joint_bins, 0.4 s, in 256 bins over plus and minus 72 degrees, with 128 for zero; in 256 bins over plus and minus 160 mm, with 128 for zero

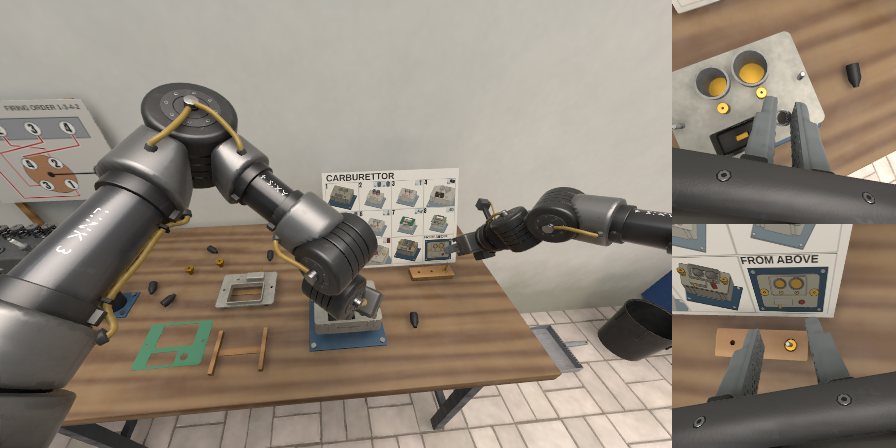R joints 98 40 -117 90 -36 -9 -66, 687 -266 963, 53 25 -81, 42 -91 0, 38. L joints 107 0 -113 124 -67 -31 10, 470 -6 993, 50 -22 -84, -39 -92 0, 14. Torso joints 769. Base. Camera 135 9 1475, 77 9 -63, 12 -99 0

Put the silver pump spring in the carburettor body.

128 128 128 128 128 128 128 89 126 125 125 126 130 126 127 1 128 128 128 128
